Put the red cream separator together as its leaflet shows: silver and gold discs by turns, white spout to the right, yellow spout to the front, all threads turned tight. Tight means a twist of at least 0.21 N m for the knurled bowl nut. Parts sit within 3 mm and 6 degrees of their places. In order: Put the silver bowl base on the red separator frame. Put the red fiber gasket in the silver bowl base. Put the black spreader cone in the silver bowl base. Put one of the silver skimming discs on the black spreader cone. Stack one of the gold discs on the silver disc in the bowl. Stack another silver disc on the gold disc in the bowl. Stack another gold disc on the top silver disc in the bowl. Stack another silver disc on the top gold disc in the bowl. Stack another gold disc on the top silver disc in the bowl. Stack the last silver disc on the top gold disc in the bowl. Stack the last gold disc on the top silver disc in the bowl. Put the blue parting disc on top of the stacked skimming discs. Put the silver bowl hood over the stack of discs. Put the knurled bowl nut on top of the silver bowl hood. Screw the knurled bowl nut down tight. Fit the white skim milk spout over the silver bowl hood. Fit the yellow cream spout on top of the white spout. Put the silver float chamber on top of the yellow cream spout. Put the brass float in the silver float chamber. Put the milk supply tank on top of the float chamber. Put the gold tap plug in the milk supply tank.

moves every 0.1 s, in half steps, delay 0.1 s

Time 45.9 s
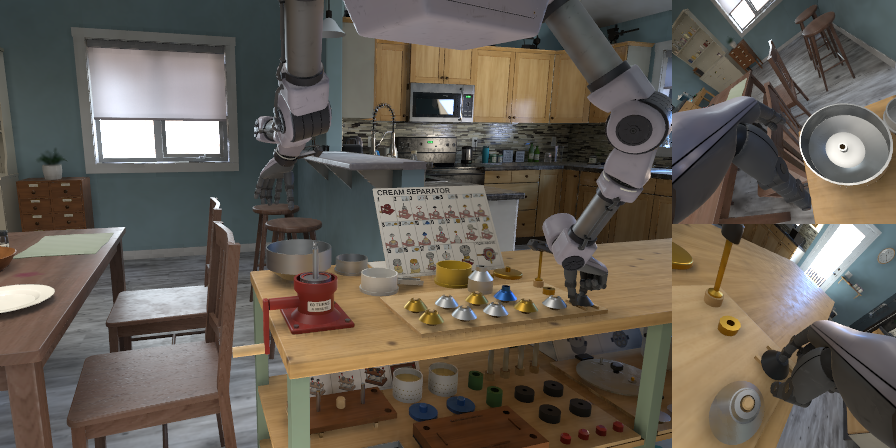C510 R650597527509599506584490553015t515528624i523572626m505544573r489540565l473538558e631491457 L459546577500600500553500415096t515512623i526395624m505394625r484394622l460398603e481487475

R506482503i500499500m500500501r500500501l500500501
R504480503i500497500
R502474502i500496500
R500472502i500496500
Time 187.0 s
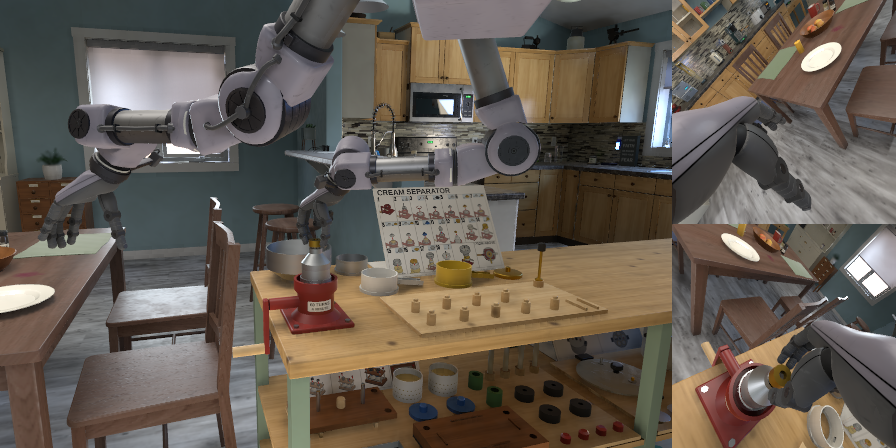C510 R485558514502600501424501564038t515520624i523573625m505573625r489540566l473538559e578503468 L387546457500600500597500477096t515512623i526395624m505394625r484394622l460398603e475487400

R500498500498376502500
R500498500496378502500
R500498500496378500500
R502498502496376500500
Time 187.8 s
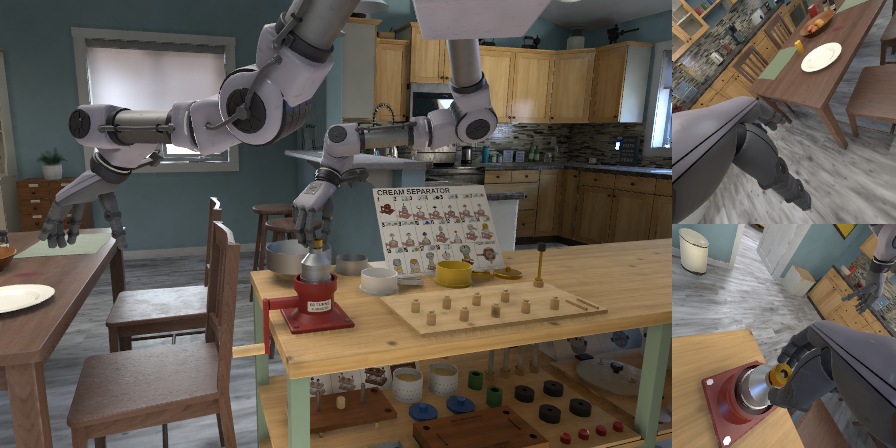C510 R486558515500600501449501414038t515520624i523573625m505573625r489540566l473538559e575487520 L387546457500600500597500477096t515512623i526395624m505394625r484394622l460398603e475487400

R498498500498374498500
R498498500498386498500t500502500i500498500m500498500
R498496500498424496500t500505500i499495500m500495500
R498496498500468496500t500505500
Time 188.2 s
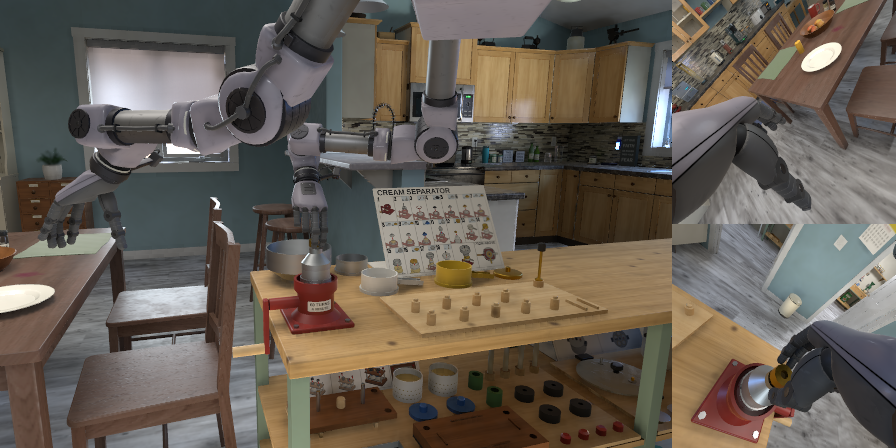C510 R486558515498600500528500404036t515521624i523572625m505572625r489540566l473538559e553498512 L387546456500600500597500477096t515512623i526395624m505394625r484394622l460398603e475487400

Rt500505500i499495500m500495500
Rt500501500i500499500m500499500
R500500500t501509498i500495499m500496499r500500499
Rt502522493i499489497m500490496r500500497l500500498
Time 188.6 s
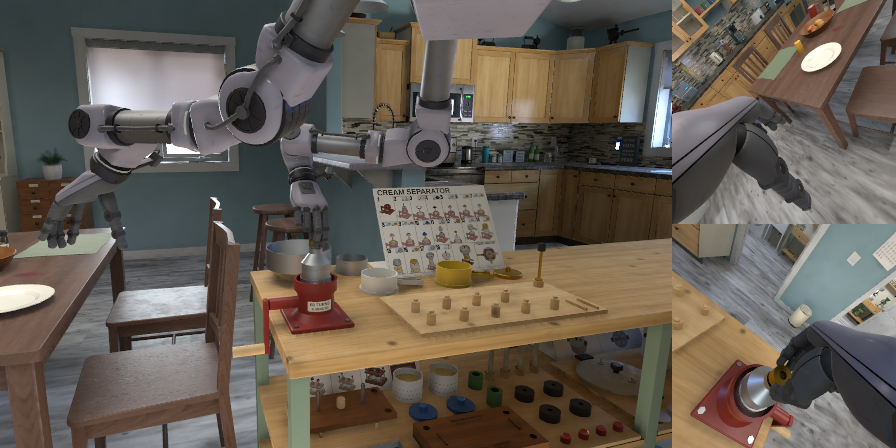C510 R486557515500600500534500406028t515525625i522568626m505568625r489540566l473538559e548501509 L387546456500600500597500477096t515512623i526395624m505394625r484394622l460398603e475487400

Rt503531488i499484495m500485494
Rt503528489m500487494r500500497l500500497
Rt503527491m500486495r500500497
Rt503525492l500500498
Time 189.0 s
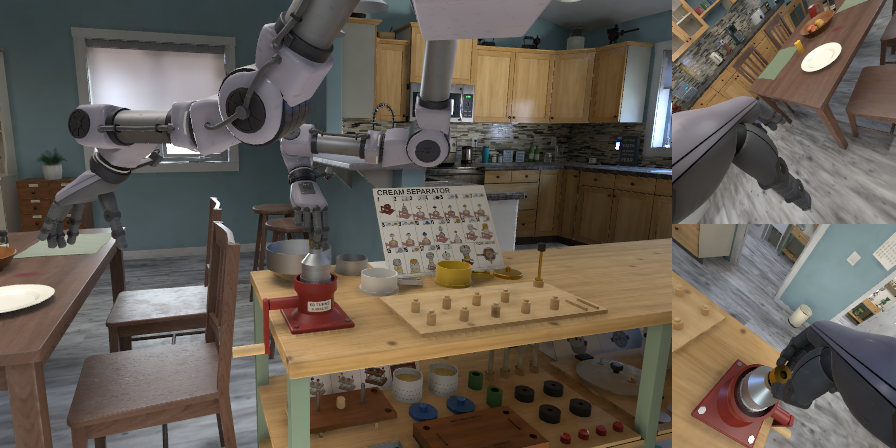C510 R486558515500600500534500406023t515529624i522566625m505567625r489540562l473538557e548501509 L387546457500600500597500477096t515512623i526395624m505394625r484394622l460398603e475487400

Rt503522493i499487497m500488496r500500497l500500498
R500500500t502519494i499490497m500491497r500501497l500500498
R500500500500508500500t502513496i499493498m500494498l500501498
R500502500500548500500t502509498i500495499m500495499r500501497l500501498
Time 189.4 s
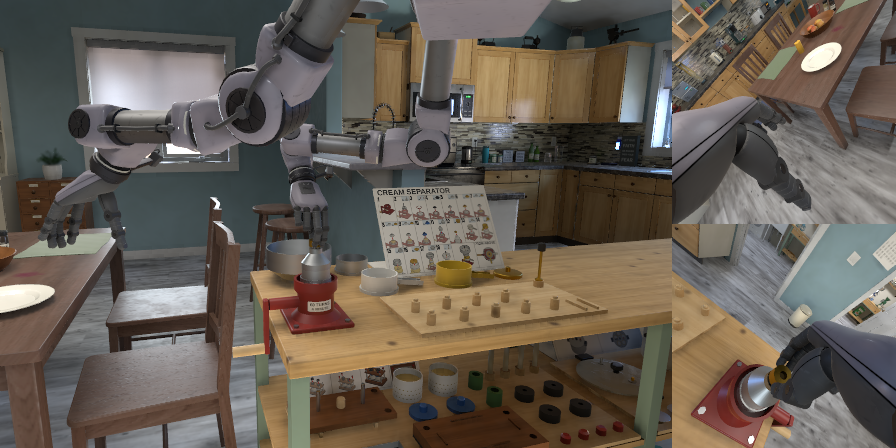C510 R486557515500600500533500406024t515528624i522566625m505567625r488541559l473538554e548501509 L387546456500600500597500477096t515512623i526395624m505394625r484394622l460398603e475487400

R500502500502592500500t502508498i500495499m500496499r500501498l500501498
R502502500500616500500t501510498i500494499m500495499l500501498
R502502498500622502500t501514497i499492498m500493498r500501499
R500502500500626502500t501515496m500492497r500501499l500501499
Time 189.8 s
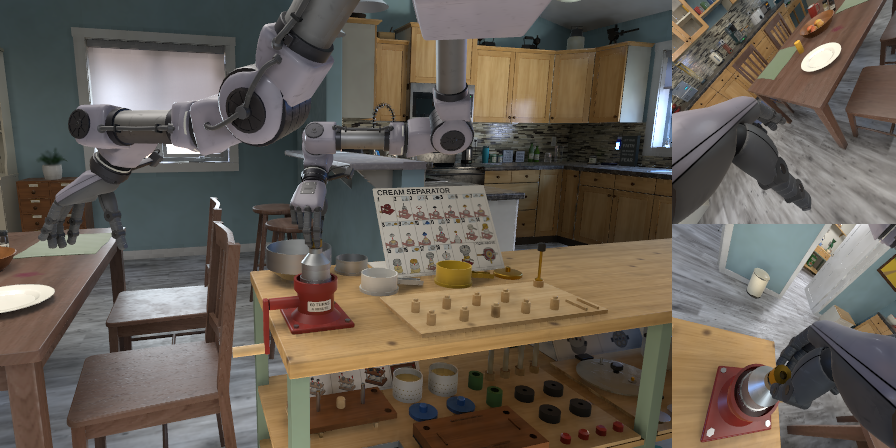C510 R486558514501600500471501404025t515527624i522566625m505567625r488542556l472539552e562494517 L387546456500600500597500477096t515512623i526395624m505394625r484394622l460398603e475487400

R500502500500622504500
R500502500500624504500t502514497m500493498
R500502498500622504500t502513497m500494498
R498502498502626502500
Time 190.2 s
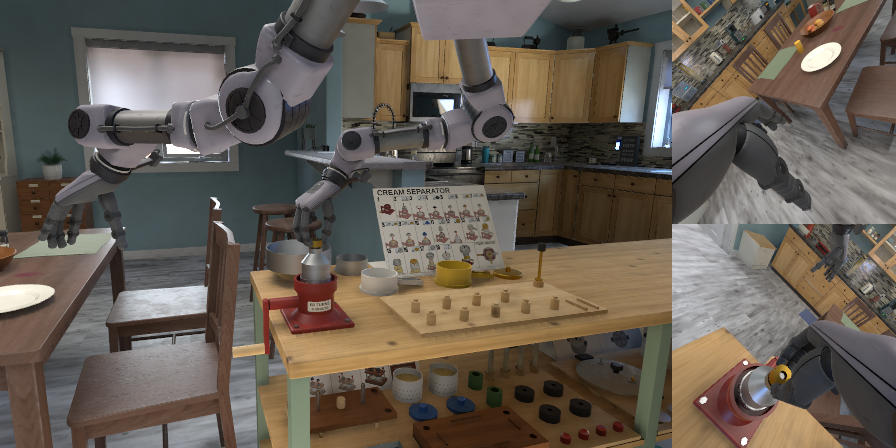C510 R486558514501600499409501460024t515527624i522566625m505567625r488543556l472540551e582487516 L387546457500600500597500477096t515512623i526395624m505394625r484394622l460398603e475487400

R498502498502626502500t502512497i499493498
R498502500502624502500t502511497i500494498m500495498
R500502502504624500500
R498502500504624500500t501511497
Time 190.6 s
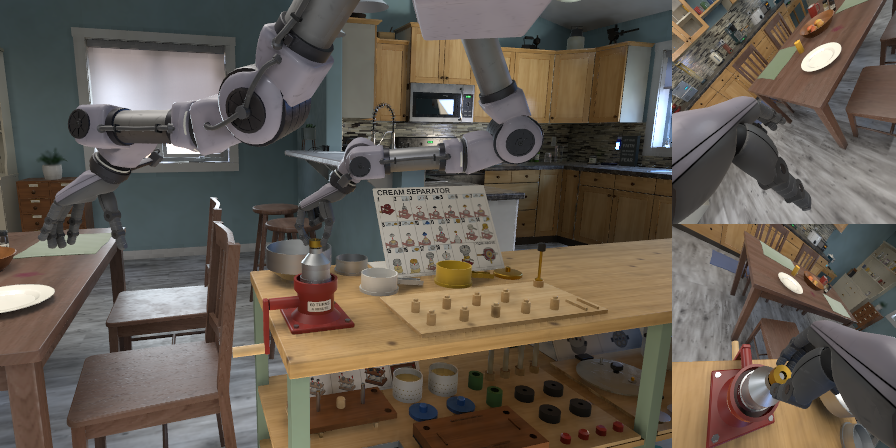C510 R485558514500600499406500534025t515527624i522566625m505567625r488543556l472540551e586498485 L387546456500600500597500477096t515512623i526395624m505394625r484394622l460398603e475487400

R498500500504624500500t501514496i499492498m500494498
R498500502502626500500t502519495i499491498m500492497
R500500502502626498500t502521494i499490498m500491497
R500500502502622498500t503521494i499489497m500490497
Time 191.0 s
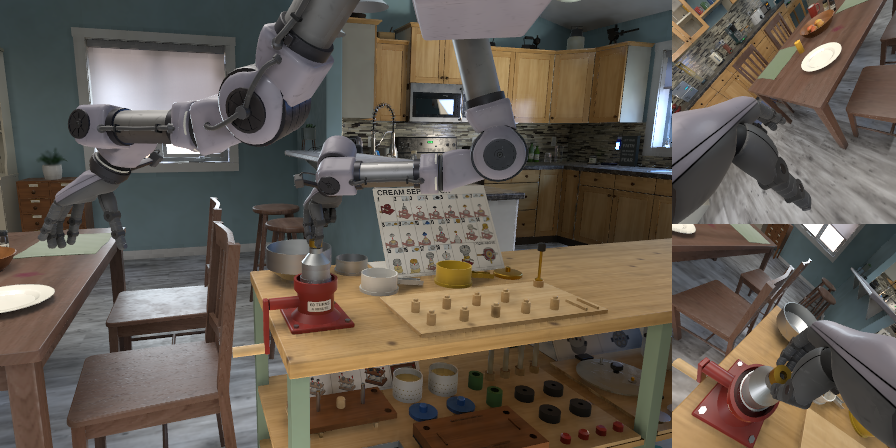C510 R485558515499600499476501597024t515527624i522566625m505566625r488543556l472540551e570506461 L387546456500600500597500477096t515512623i526395624m505394625r484394622l460398603e475487400

R500500502502624498500t503519494i499490497m500491497
R500500502502626498500t503517495i499491497m500492497
R500500502501616496500t502512497i500494498m500494498
R500500500500576496500t501504499i500498499m500498499
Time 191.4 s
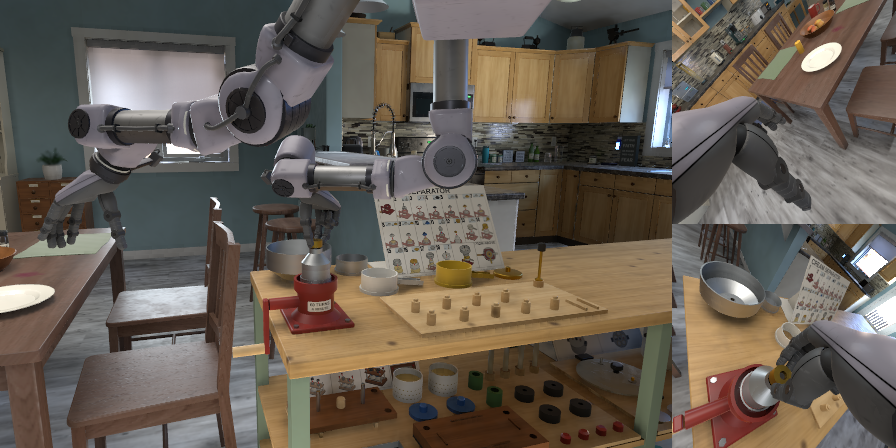C510 R485558515498600500558501581024t515527624i522566625m505566625r488543556l472540551e549509460 L387546456500600500597500477096t515512623i526395624m505394625r484394622l460398603e475487400

Rt500501500i500501500m500501500
R502500500500506498500t500499500
Ri500501500m500501500
Ri500501500m500501500
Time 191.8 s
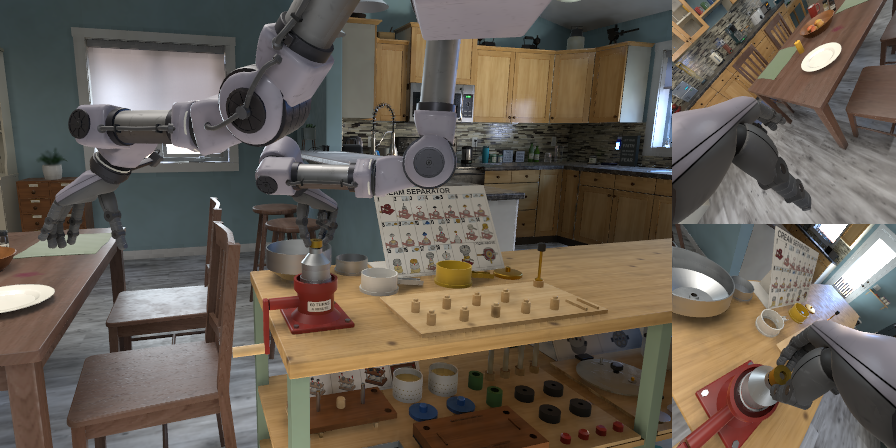C510 R485558515500600500575500566027t514526624i522567625m505568625r488543556l472540551e540510465 L387546456500600500597500477096t515512623i526395624m505394625r484394622l460398603e475487400

Rt500498500i500503500m500503500
Rt501495500i501506500m500506500r500499503l500499502
Rt501494500m500504500r500499505l501498505
Rt501496500i500503500r500499505l501498506
R500500500500492500500t500499500r500499506l500499505
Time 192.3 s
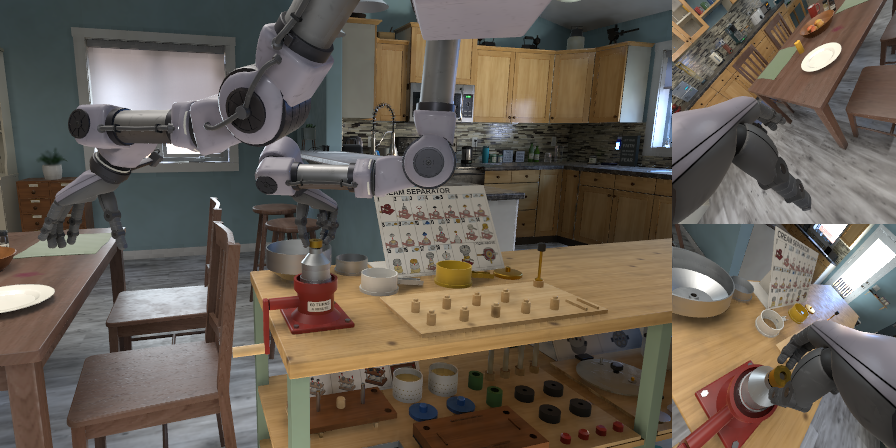C510 R485558515500600500576500566037t515521624i523573625m505573625r488542558l473539553e540510465 L387546457500600500597500477096t515512623i526395624m505394625r484394622l460398603e475487400

R500500500500452500500r500499505l500500504
R500500498500408500500r500499504
R502502498500382500500
R502500498500376500500r500499501
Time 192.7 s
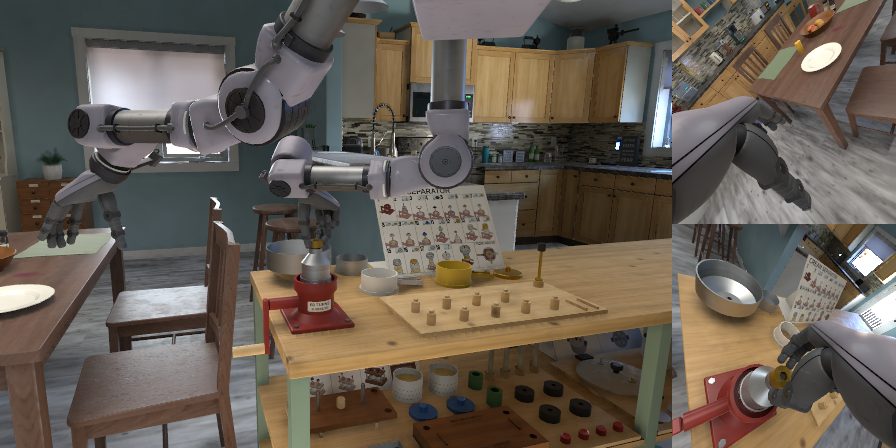C510 R485558515500600499542500591038t515520624i523573625m505573625r489540565l473538559e547509461 L387546456500600500597500477096t515512623i526395624m505394625r484394622l460398603e475487400

R500498500500378502500
R500498498500376502500r500500501
R502498500500378502500
R502498500500376502500
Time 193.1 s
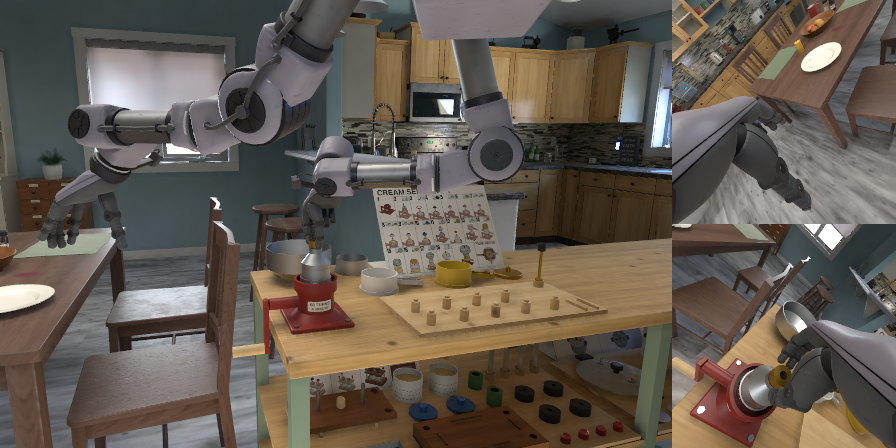C510 R485558514501600500457501590038t515520624i523573625m505573625r489540566l473538559e568506460 L387546456500600500597500477096t515512623i526395624m505394625r484394622l460398603e475487400

R502498500499378504500
R502498500498376502500
R500498500498376502500
R500498500498376502500
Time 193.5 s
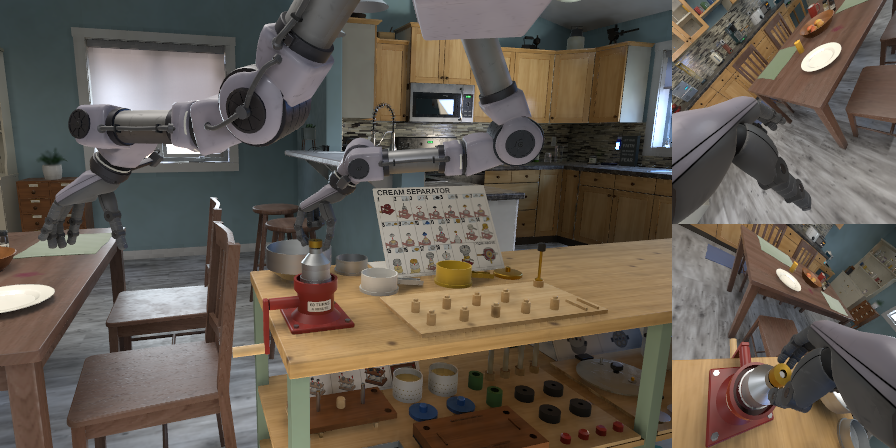C510 R486558514501600501404501527038t515520624i523573625m505573625r489540566l473538559e585499483 L387546457500600500597500477096t515512623i526395624m505394625r484394622l460398603e475487400

R500498500496374500500
R502498502496380500500
R500496502496378500500
R500496502498376498500
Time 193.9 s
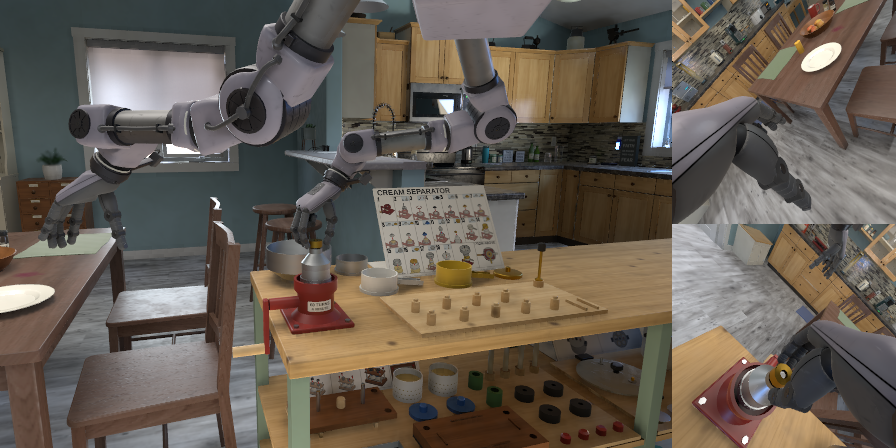C510 R486558514500600501417501444038t515520624i523573625m505573625r489540566l473538559e583488513 L387546457500600500597500477096t515512623i526395624m505394625r484394622l460398603e475487400

R498496500498376498500
R498498498496376499500
R498498500496376499500
R498498500498384498500t500502500i500499500m500498500
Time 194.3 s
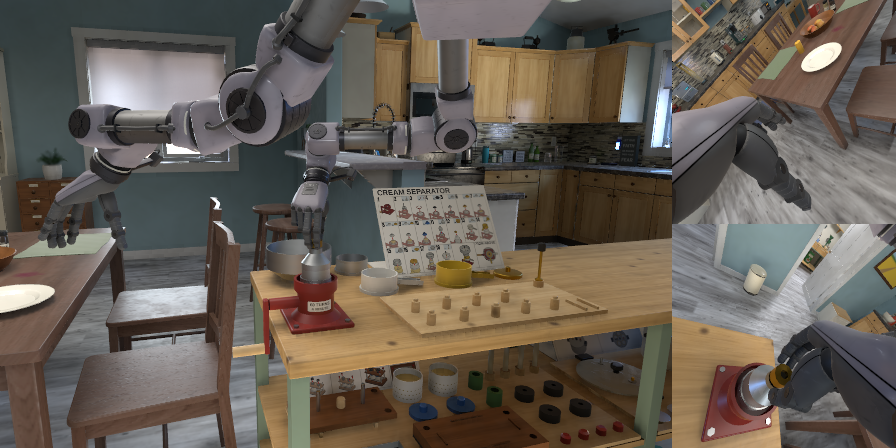C510 R486558515499600501490501400038t515520624i523573625m505573625r489540566l473538559e564493518 L387546457500600500597500477096t515512623i526395624m505394625r484394622l460398603e475487400

R498498500500424496500t500505500i500496500m500495500
R500498498500468496500
Rt500504500i500496500m500495500
Rt500504500i500496500
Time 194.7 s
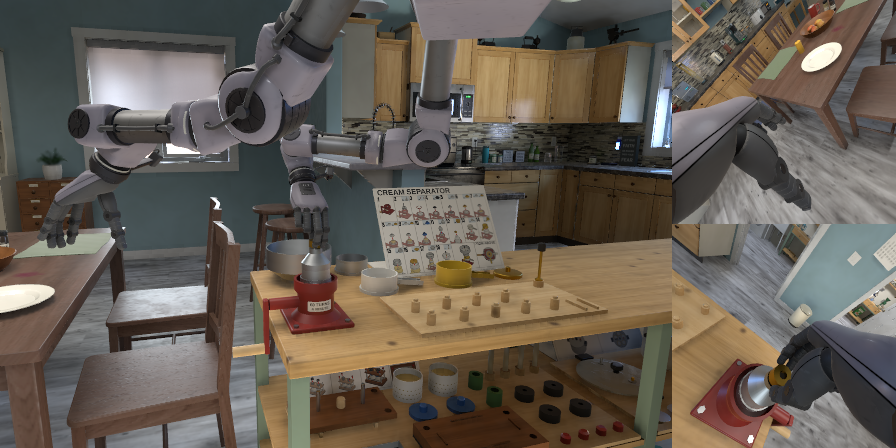C510 R486558515500600500534500406030t515524624i523570625m505568625r489540566l473538559e548501509 L387546456500600500597500477096t515512623i526395624m505394625r484394622l460398603e475487400

Rt500501500i500498500m500500501
Rt501511497i500496499m500495498r500500499l500500499
R500500500t502523493i499491498m500489496r500500497l500500497
Rt502518495i499493498m500491496
Rt501517495r500500497
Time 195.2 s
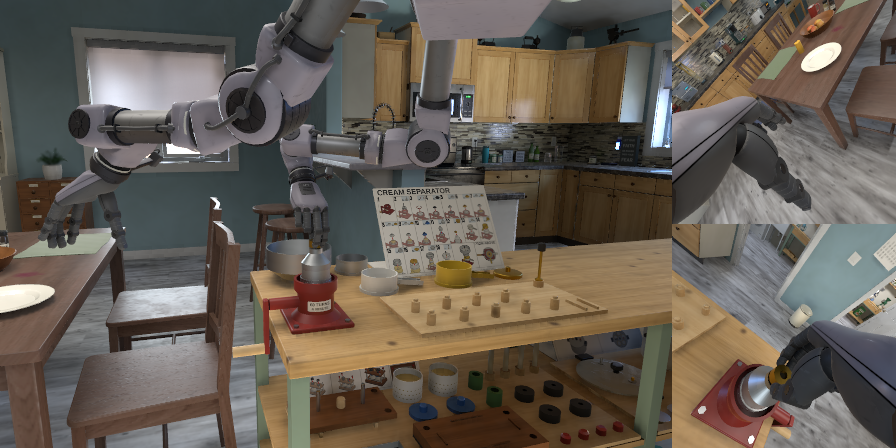C510 R486558515500600500534500406024t515528624i522566625m505567625r489540565l473538558e548501509 L387546457500600500597500477096t515512623i526395624m505394625r484394622l460398603e475487400

Rt501517495i500493498m500491496r500500497l500500498
Rl500500498
Ri500494498r500500497l500500498
R500500500500508500500t501516495m500492497r500500497l500501498
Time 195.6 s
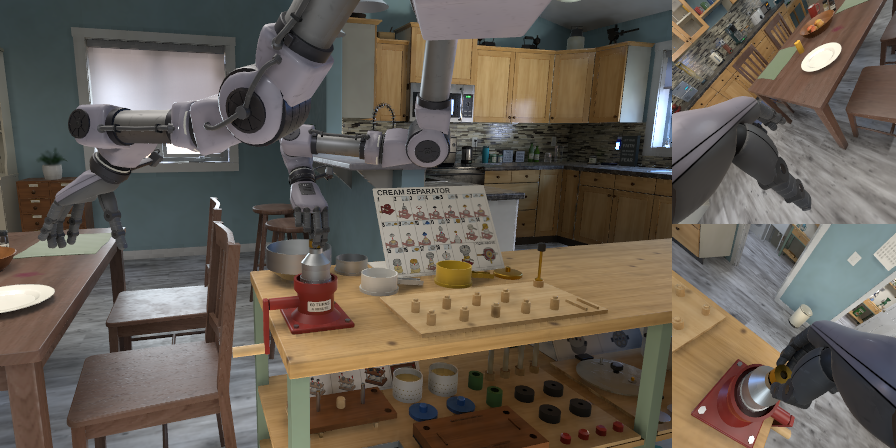C510 R486558515500600500534500406023t515528624i522566625m505566625r489540561l473538555e548501509 L387546456500600500597500477096t515512623i526395624m505394625r484394622l460398603e475487400

R500500500500548500500
R500500500500592500500r500501497l500501498
R502500500500616500500t502519494i499493498m500490496l500501498
R500500498500626502500t503522493i499491498m500488496
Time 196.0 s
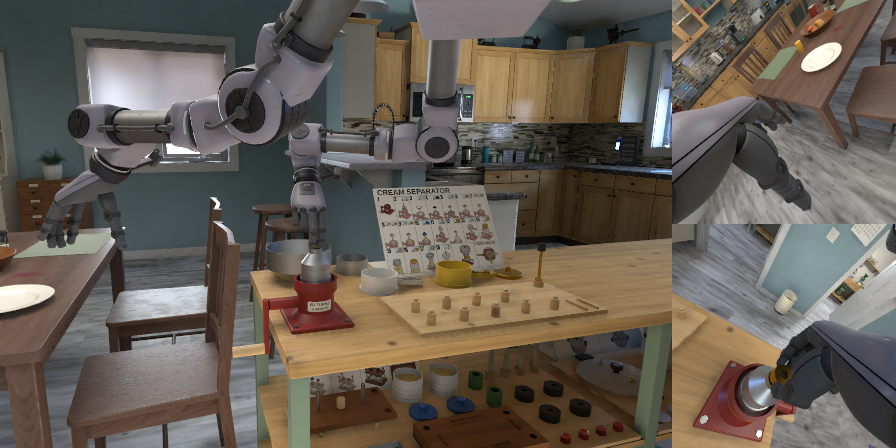C510 R486558515501600500504500400023t515528624i522566624m505567625r488540558l473539553e556497514 L387546457500600500597500477096t515512623i526395624m505394625r484394622l460398603e475487400

R500500498500626502500t503522492i499490497m500488495r500501499l500501498
R500500498500624502500t503524492i499489497m500486495
R498500498500622504500t503523492r500502499
R498500498500624504500
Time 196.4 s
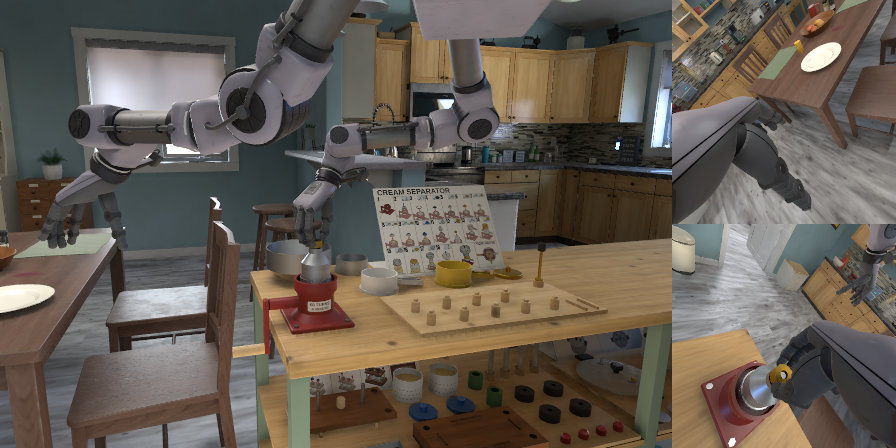C510 R486558514502600500426502433023t515529624i522566624m505567625r488542556l472540551e578487519 L387546457500600500597500477096t515512623i526395624m505394625r484394622l460398603e475487400

R498500498502622504500t503521493i499491498m500488496
R498500500502624502500t502519494i499492498m500489496
R498500500502626502500t502517495i499493498m500490497
R498500502504624500500t502515496i500494498m500491497
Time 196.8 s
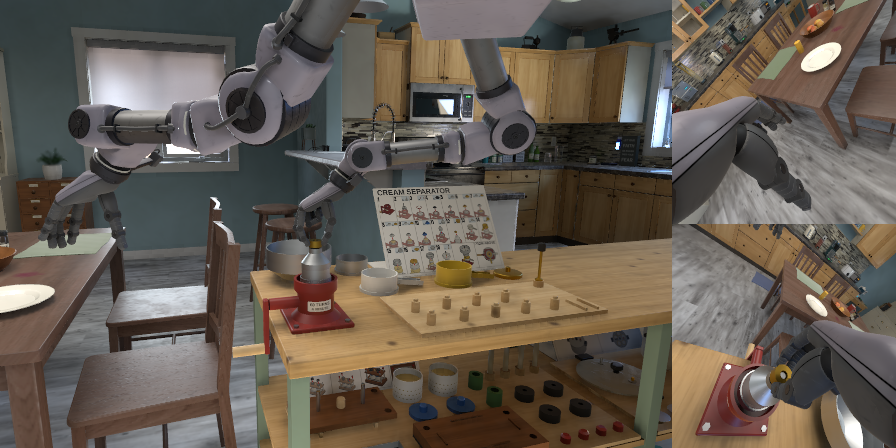C510 R486558514500600499401501514023t515528624i522565625m505566625r488543556l472540550e587495493 L387546456500600500597500477096t515512623i526395624m505394625r484394622l460398603e475487400

R498500500504622500500t502514496
R498500500504622498500t502513497i500495499m500492497
R498500502502626498500
R498500502502626498500
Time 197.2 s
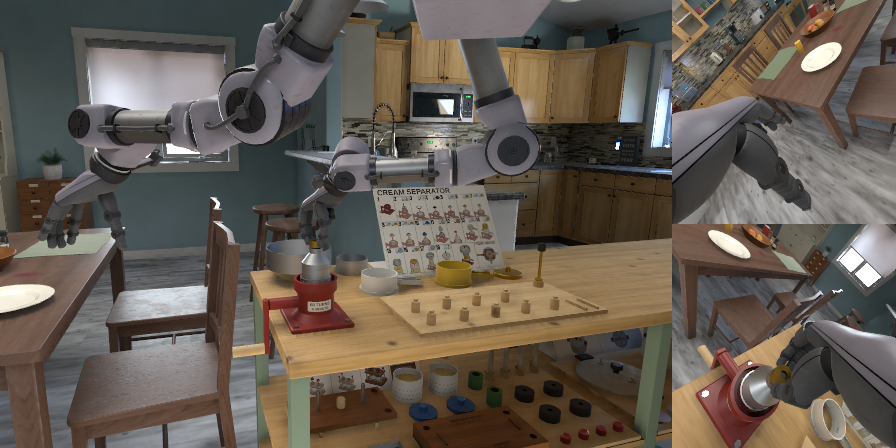C510 R485558514500600499445501584023t515528624i522566624m505566625r488543556l472540550e575504465 L387546456500600500597500477096t515512623i526395624m505394625r484394622l460398603e475487400

R500500502504626498500t501514496
R500500502504624498500
R500500502502626498500
R502500502500616498500t501510498i500496499m500494498
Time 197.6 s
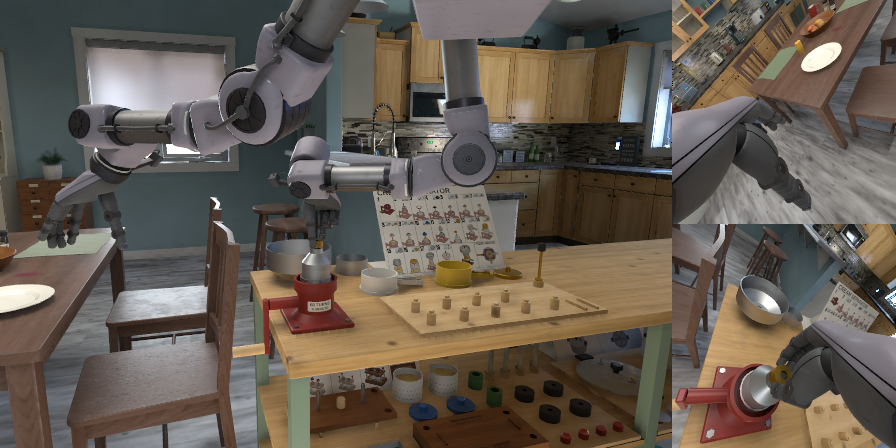C510 R485558515499600499530501595023t515528624i522566625m505566625r488543556l472540550e553509459 L387546456500600500597500477096t515512623i526395624m505394625r484394622l460398603e475487400

R502500502500576496500t501503500i500499500m500498500
Rt501500500i500501500m500501500
R502500500t501500500
Ri500502500m500501500
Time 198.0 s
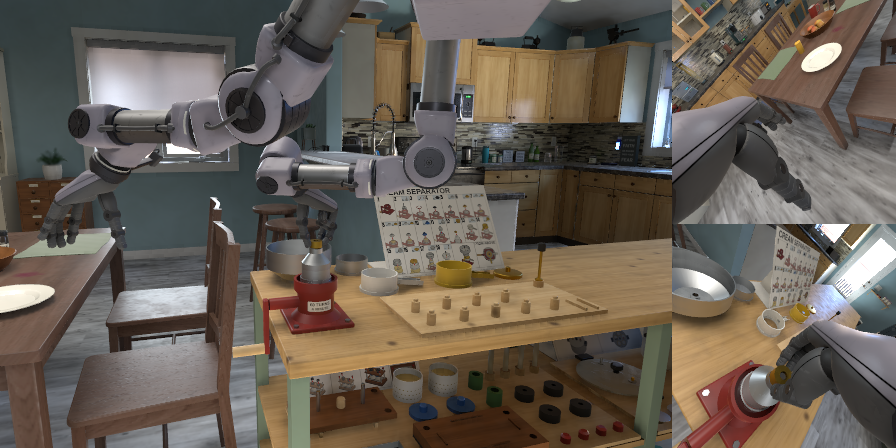C510 R485558515499600500575501566025t514526625i522566625m505567626r488543556l472540550e541510465 L387546457500600500597500477096t515512623i526395624m505394625r484394622l460398603e475487400

Rt500500499m500501500
Rt500498500i500503500m500503500
Rt500494500i500505500m500505500r500499503l500499503
Rt500494500m500505500r500497506l501498505
Rt500496500i500503500r500497506l501497506
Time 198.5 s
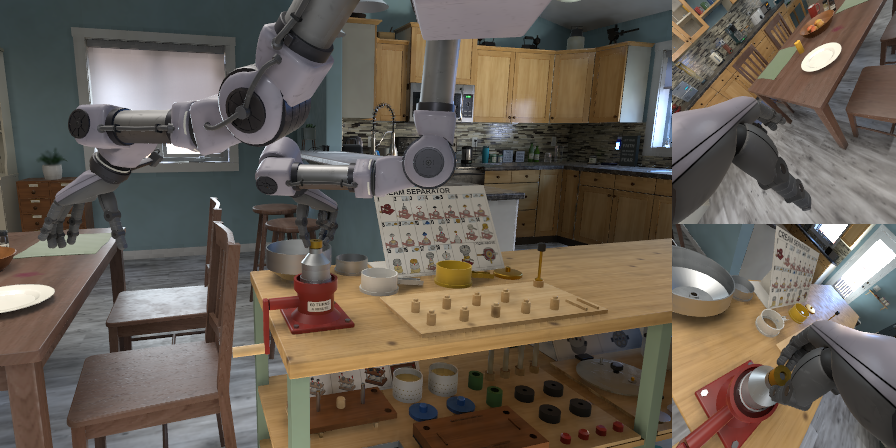C510 R485558515500600500575500566032t515523624i523570625m505570625r488543556l472540551e540510465 L387546456500600500597500477096t515512623i526395624m505394625r484394622l460398603e475487400

Rt500499500i500502500r500498506l500499505
Rt500501500r500500505l500500504
R500500500500494500500r500500504
R500500498500454500500l500500502
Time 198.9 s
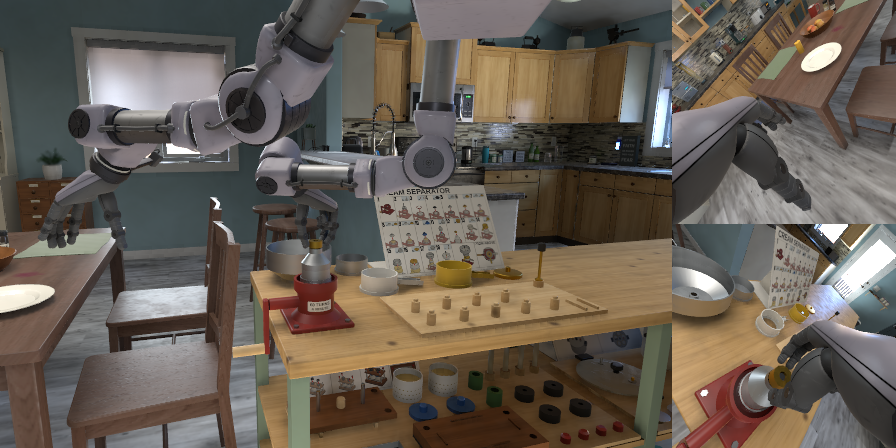C510 R485558515500600500575500566039t515520624i523573625m505573625r489540564l473538558e540510465 L387546456500600500597500477096t515512623i526395624m505394625r484394622l460398603e475487400

R500500498500408500500
R502500498500382500500
R502500498500376502500
R500500500500376502500
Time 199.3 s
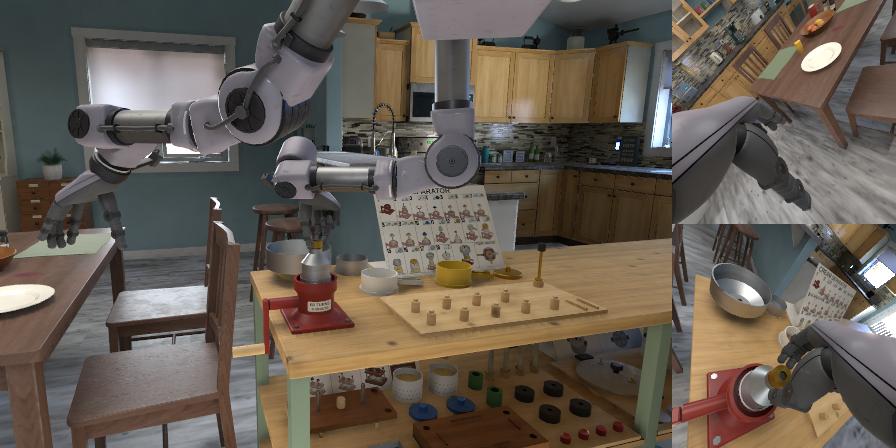C510 R485558515501600499532501595038t515520624i523573625m505573625r489540566l473538560e552509459 L387546456500600500597500477096t515512623i526395624m505394625r484394622l460398603e475487400

R502500500500376502500
R500498500500374502500
R500496498500374504500
R500498500500378504500
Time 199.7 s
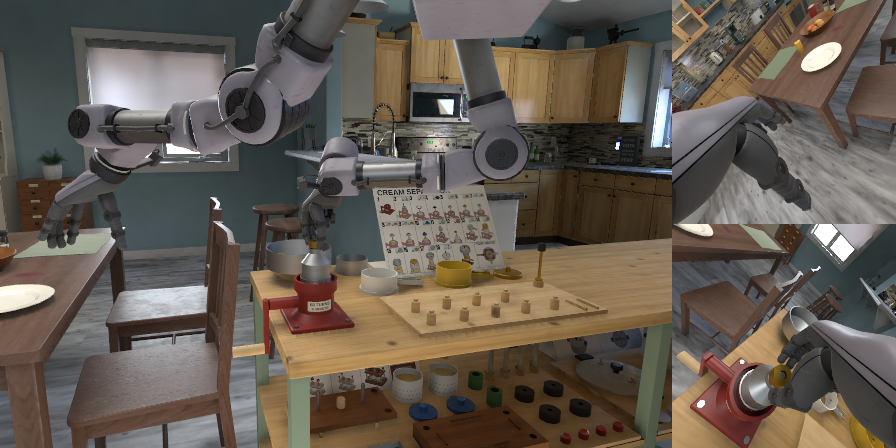C510 R485559514502600500448501585038t515520624i523573625m505573625r489540566l473538560e573505464 L387546456500600500597500477096t515512623i526395624m505394625r484394622l460398603e475487400

R502498500498378502500
R502498500498376500500
R500498500498376500500
R500498500496376500500
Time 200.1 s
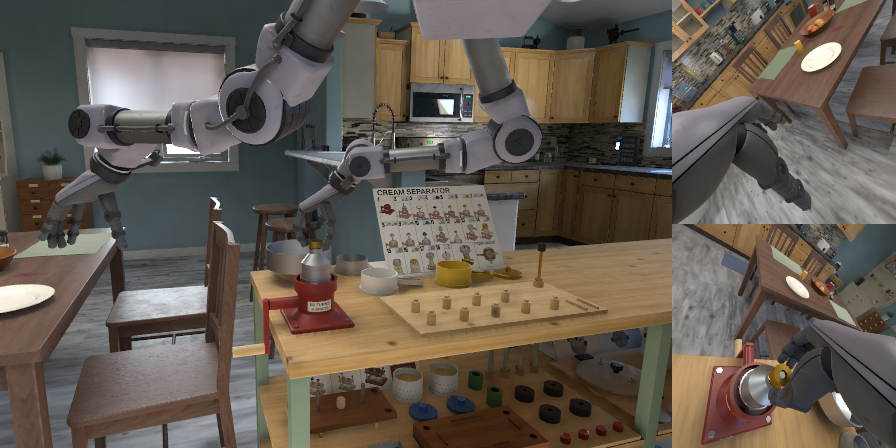C510 R486559514501600501404501527038t515520624i523573625m505573625r489540566l473538560e586496490 L387546456500600500597500477096t515512623i526395624m505394625r484394622l460398603e475487400

R502498502496378500500
R500496502496376500500
R500496502496376500500
R498496500496374499500
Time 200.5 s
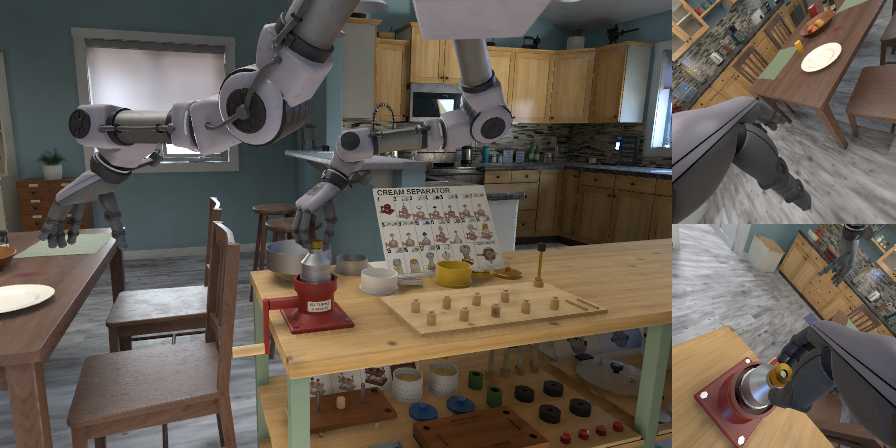C510 R486559515501600502424502435038t515520624i523573625m505573625r489540566l473538560e579487517 L387546457500600500597500477096t515512623i526395624m505394625r484394622l460398603e475487400

R498498500496376499500
R498498500498378498500
R498498500498384498500t500502500i500499500m500498500
R498496498498426496500t500505500i500496500m500495500
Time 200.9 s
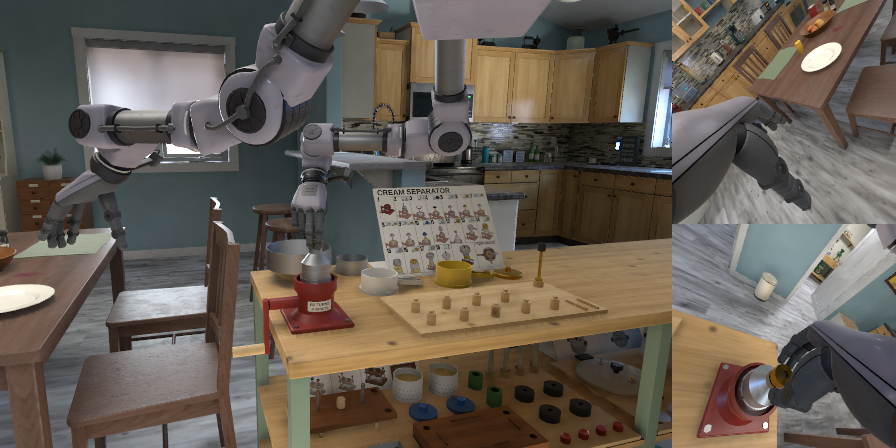C510 R486559515499600501501501400038t515520624i523573625m505573625r489540566l473538560e558496515 L387546457500600500597500477096t515512623i526395624m505394625r484394622l460398603e475487400

R500498498500468496500m500495500
Rt500504500i500496500m500495500
Rt500504500i500497500m500496500
R498498500i500496500m500499500
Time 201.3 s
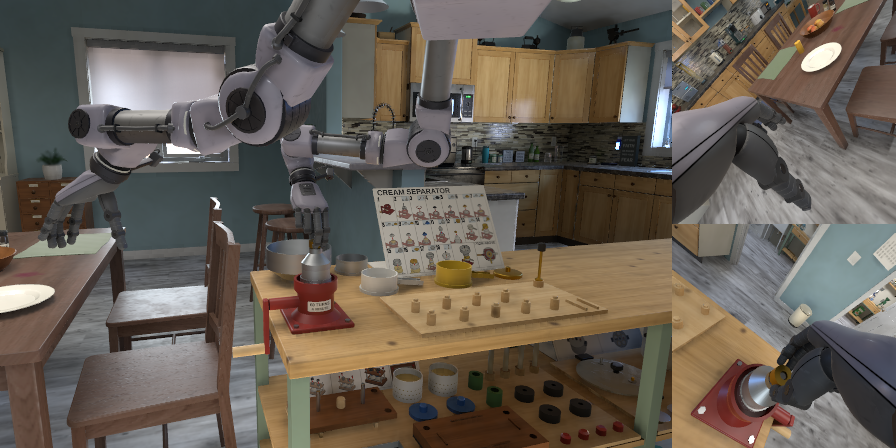C510 R486558515500600500534500406029t515525624i522569625m505569626r489540566l473538560e548501509 L387546457500600500597500477096t515512623i526395624m505394625r484394622l460398603e475487400

Rt500504499i500499500m500497499
Rt501512497i500496499m500493497r500500497l500500498
Rt502519494i499493498m500489496
Rt502519494i499492498m500489496r500500497l500500497
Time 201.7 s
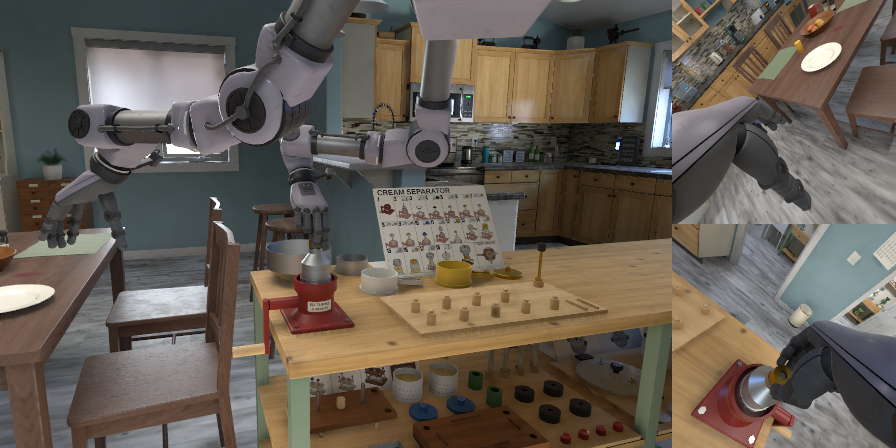C510 R486558515500600500534500406025t515527624i522567625m505567625r489540565l473538559e548501509 L387546456500600500597500477096t515512623i526395624m505394625r484394622l460398603e475487400

Rt502519494i499491498m500489496r500500497
Rr500500497l500500498
Rl500500498
Rt501517495i499492498r500500497l500500498
Rm500490497l500500498
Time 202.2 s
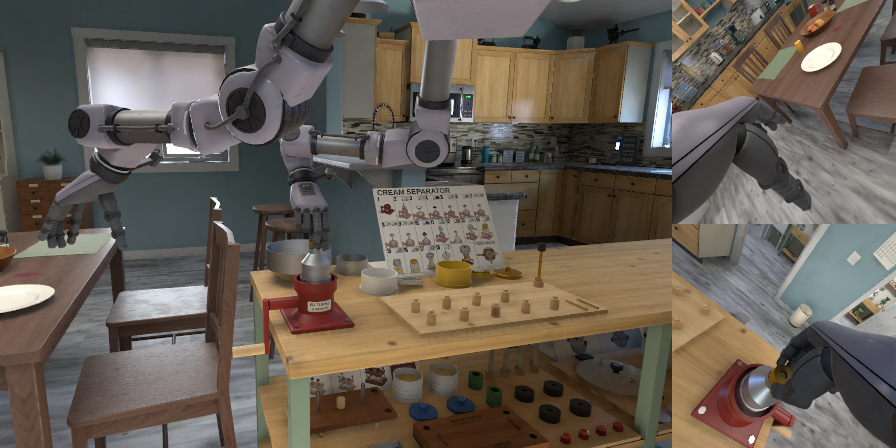C510 R486558515500600500534500406024t515528624i522567625m505567625r489540560l473538555e548501509 L387546456500600500597500477096t515512623i526395624m505394625r484394622l460398603e475487400

R500500500500508500500t501515496i500493498m500491497r500501497l500501498
R500500500500548500500l500501498
R500500500500592500500t502514497i500494499m500492497l500501498
R502500500500618500500t502514496r500501499l500501498
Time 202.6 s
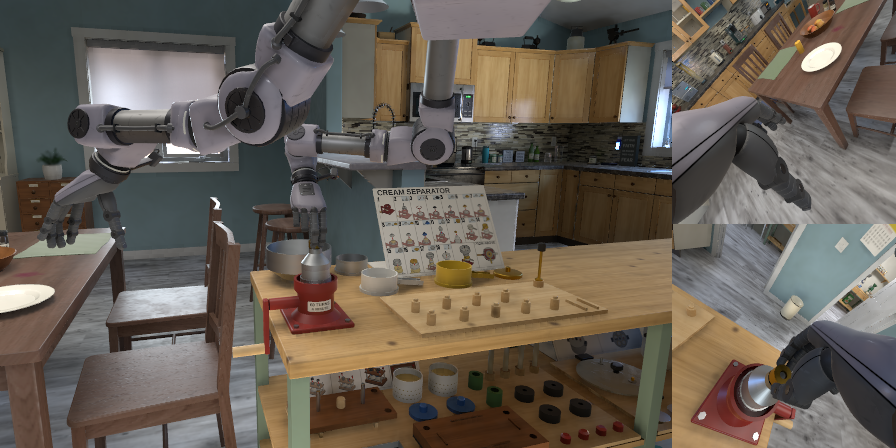C510 R486558515500600500522500402024t515528624i522567625m505566625r488541557l473539553e551499511 L387546456500600500597500477096t515512623i526395624m505394625r484394622l460398603e475487400

R500500498500624502500t502516496m500491497
R500502498500624502500i499492498r500501499l500501499
R500502498500622502500i499493498r500501499
R500502498500624504500t502514496
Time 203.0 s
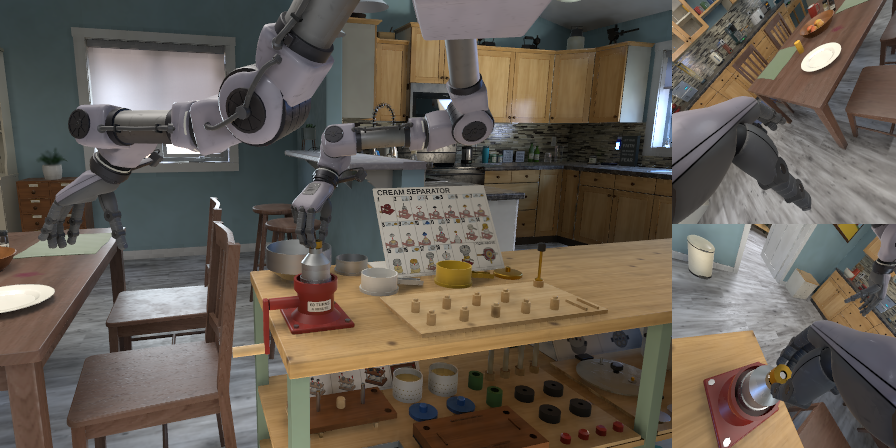C510 R486558514502600500434501425024t515528624i522567625m505566625r488542556l472540551e573488519 L387546457500600500597500477096t515512623i526395624m505394625r484394622l460398603e475487400

R500500498502626504500t502513496i500494498m500492497
R498500500502622502500i500495499
R498500500502626502500t501513497
R498500500502626502500t502516496i500493498m500492497
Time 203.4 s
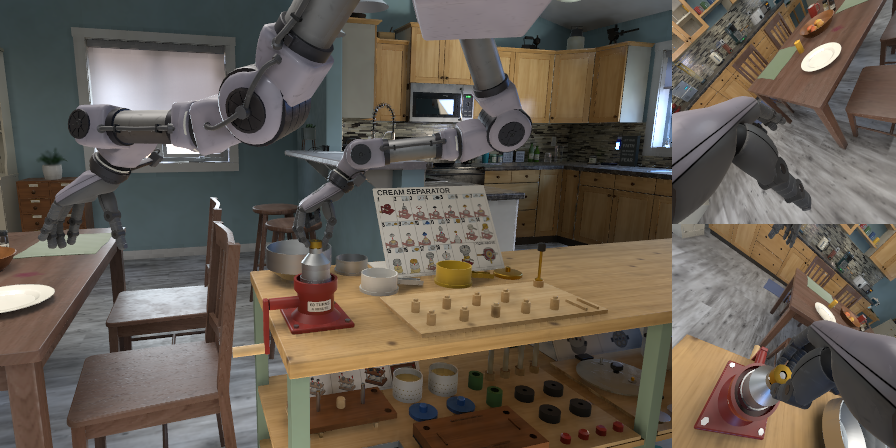C510 R486558514501600499400501502024t515527624i522567625m505566625r488543556l472540551e586492502 L387546456500600500597500477096t515512623i526395624m505394625r484394622l460398603e475487400

R498500500504624500500t502518495i499492498m500491497
R498500500504624500500t502517495
R498500500504624500500i499493498
R498500502504624500500t502516495
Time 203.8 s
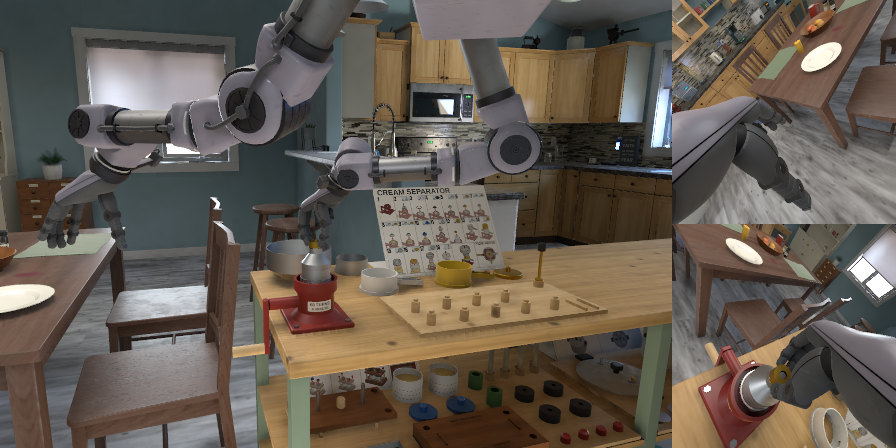C510 R485558514500600499438501578024t515528624i522566625m505566625r488543556l472540551e579503470 L387546456500600500597500477096t515512623i526395624m505394625r484394622l460398603e475487400

R498500502502624498500t502515496m500492497
R500500502502626498500i500494498
R500500502502624498500t502516496
R500500502502624498500
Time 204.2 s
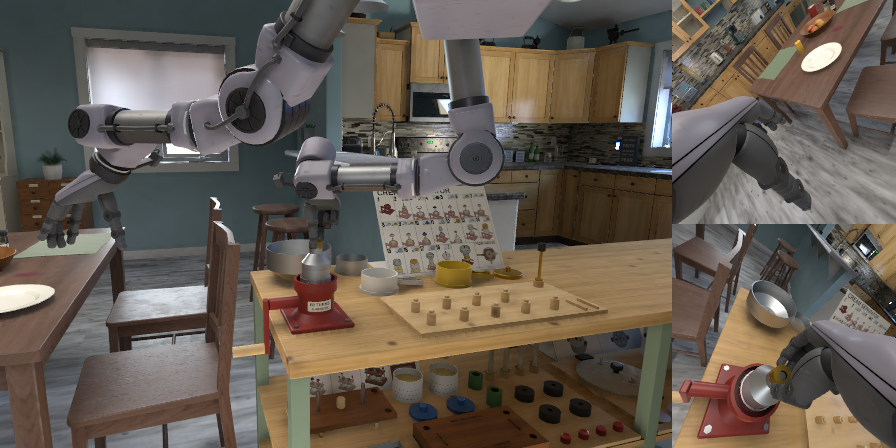C510 R485559515499600499519501598024t515527624i522566625m505566625r488543556l472540551e559508458 L387546456500600500597500477096t515512623i526395624m505394625r484394622l460398603e475487400

R500500502501616496500t501513497i500495499m500494498
R500498502500574496500t501504499i500498500m500498499
Rt501500500i500501500m500501500
R502500500500506498500t501499500
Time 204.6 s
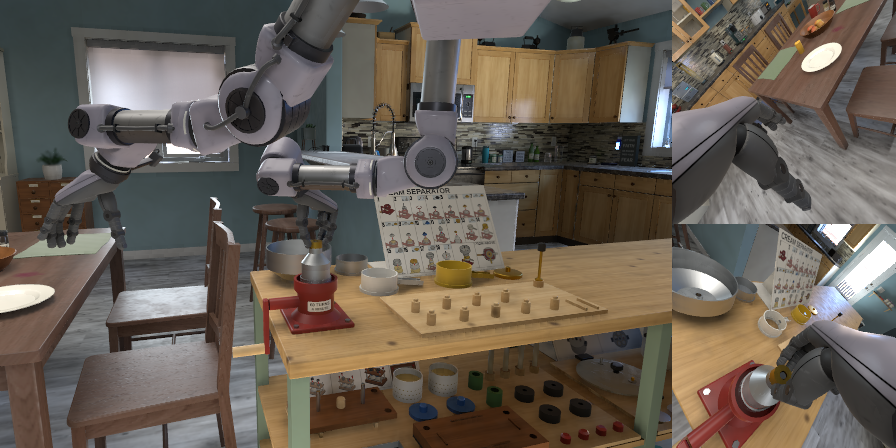C510 R485558515499600500575501566026t514526624i522567625m505567625r488543556l472540551e541510464 L387546457500600500597500477096t515512623i526395624m505394625r484394622l460398603e475487400

Ri500501500m500501500
Rt500499500i500501500m500501500
Rt500498500i500503500m500503500
Rt500495500i500505500m500505500r500499503l500499502
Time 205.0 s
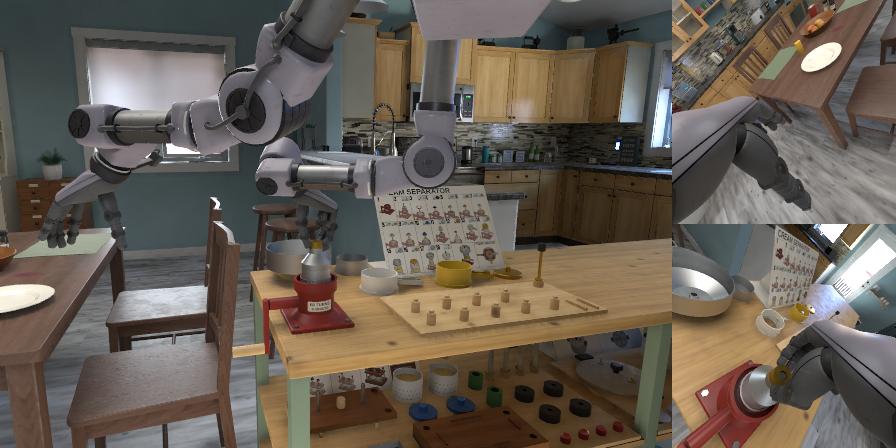C510 R485558515500600500575500566029t514524624i522568625m505568625r488543556l472540551e540510465 L387546456500600500597500477096t515512623i526395624m505394625r484394622l460398603e475487400

Rt501495500m500505500r500499505l501498505
Rt501497500r500499505l501498506
R500500500500492500500r500499506l500499505
R500500500500452500500r500499505l500500504
